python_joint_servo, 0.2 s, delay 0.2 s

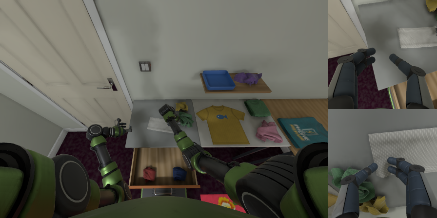R joints -25 19 72 -36 -109 -61, 536 -81 837, 6 0 -100, 16 99 1, 21, tips 0 -19 144, 12 19 146, -12 19 146. L joints 32 -10 115 58 -109 41, 465 272 949, 63 -22 -74, -33 -94 0, 31, tips 0 25 146, 12 -23 146, -12 -23 147. Torso joints 698. Base. Head 0 55. Camera 105 1 1693, 57 0 -82, 0 -100 0
right.servo_j([-0.432, 0.323, 1.258, -0.622, -1.901, -1.064])
right.gripper.move(0.021)
right.move_thumb(0.000, -0.019, 0.144)
right.move_index(0.012, 0.019, 0.146)
right.move_middle(-0.012, 0.019, 0.146)
left.servo_j([0.561, -0.172, 2.005, 1.010, -1.900, 0.713])
left.gripper.move(0.031)
left.move_thumb(0.000, 0.025, 0.146)
left.move_index(0.012, -0.023, 0.146)
left.move_middle(-0.012, -0.023, 0.147)
torso.move(0.698)
base.move(0.000, 0.000, 0.000)
head.move(-0.001, 0.959)

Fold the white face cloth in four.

right.servo_j([-0.426, 0.368, 1.133, -0.596, -1.873, -1.054])
right.gripper.move(0.026)
right.move_thumb(0.000, -0.022, 0.146)
right.move_index(0.012, 0.021, 0.147)
right.move_middle(-0.012, 0.021, 0.147)
left.move_index(0.012, -0.024, 0.146)
left.move_middle(-0.012, -0.024, 0.147)
